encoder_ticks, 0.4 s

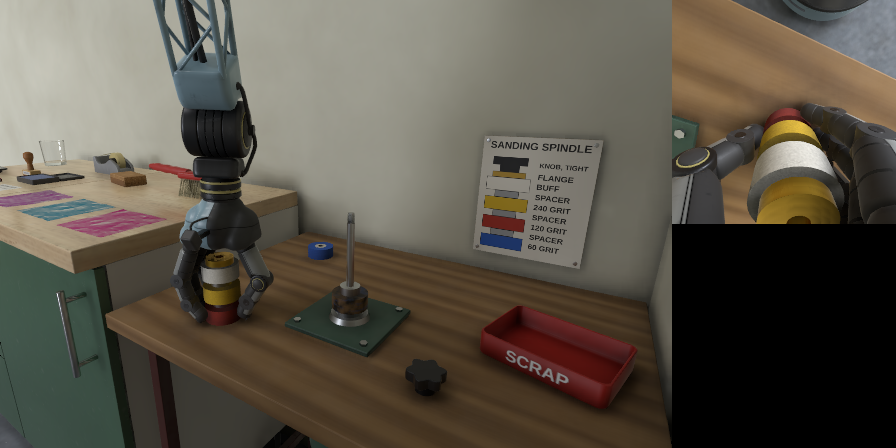R joints 3 49 21 112 -35 25 -78, 634 148 26, -2 2 -100, -52 86 3, 50, tips 0 -33 175, 30 27 177, 0 40 179, -30 25 177. Torso joints 531. Base. Camera 343 -402 335, 67 68 -28, 71 -70 0
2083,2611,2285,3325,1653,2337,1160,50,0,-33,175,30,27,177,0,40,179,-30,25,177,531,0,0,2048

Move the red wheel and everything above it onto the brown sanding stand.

2082,2611,2285,3326,1653,2337,1161,56,0,-37,175,30,30,177,0,44,179,-30,29,177,531,0,0,2048
